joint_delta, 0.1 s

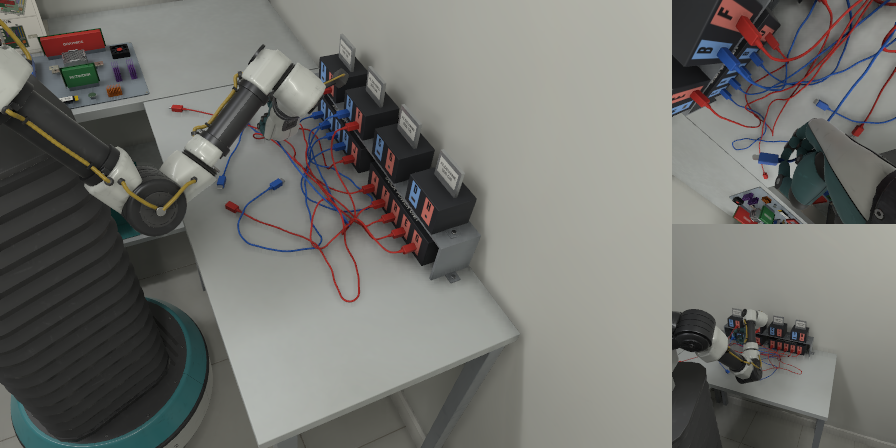R joints 20 23 100 62 -101 118, 502 -192 164, 20 95 -23, 2 -24 -97, 0, tips 16 37 106, 19 52 108, 7 45 62, -10 43 56, -22 42 51. Torso joints 452. Base. Camera -85 -905 825, 51 43 -75, 69 -72 6

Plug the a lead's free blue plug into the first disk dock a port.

R533432455471506506501t502505498i501495497m500499501r500500500l500500500 B500500500
